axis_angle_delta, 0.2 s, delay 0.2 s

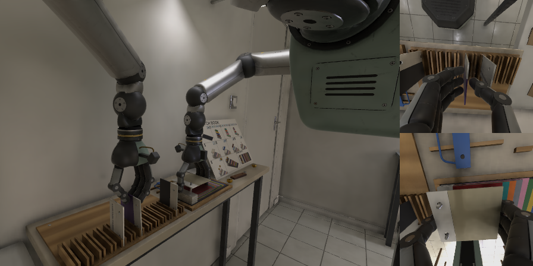R 482 -29 879, -1 2 -100, 1 -100 -2, 98, tips 0 -60 144, 23 55 146, 0 56 146, -23 56 146. L 468 227 925, 0 -1 -100, -1 100 -1, 9, tips 0 14 145, 23 -13 147, 0 -13 146, -23 -12 147. Base. Camera 28 496 1166, 63 -77 -14, -77 -64 5

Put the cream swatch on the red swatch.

right position: 0.0 -0.2 0.0; gripper: 10.8; thumb: 0.0 -0.4 0.1; index: 0.0 0.7 0.1; middle: 0.0 0.6 0.1; ring: 0.0 0.6 0.0
left position: 0.0 0.0 0.0; rotation: -0.31 -0.94 -0.14 0.1; gripper: 0.0; thumb: 0.0 -0.7 0.0; index: 0.0 0.8 0.0; middle: 0.0 0.7 0.0; ring: 0.0 0.7 0.0
base: 0.0 0.0 0.0
